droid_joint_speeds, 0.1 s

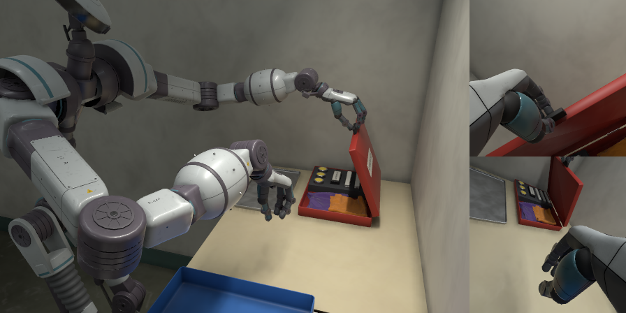R joints 88 30 -83 110 56 -59 27, 623 109 181, 0 0 -100, 57 82 0, 20, tips 21 38 153, 30 78 155, 6 78 155. L joints 49 65 -16 88 62 -45 6, 803 622 318, 38 0 -92, -92 0 -38, 6, tips 23 -50 151, 30 -76 153, 6 -77 153. Torso joints 512. Base. Camera 862 -934 802, -30 87 -38, 94 33 0

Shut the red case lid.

[0.00, 0.00, 0.00, -0.01, 0.00, 0.00, 0.00, 0.83, 0.000, 0.000, 0.000, 0.000, 0.000, 0.000, 0.000, 0.000, 0.000, -0.08, 0.04, 0.03, 0.04, 0.01, 0.04, 0.03, 1.00, 0.000, 0.000, 0.000, 0.000, 0.000, 0.000, 0.000, 0.000, 0.000, 0.000, 0.000, 0.000, 0.00]
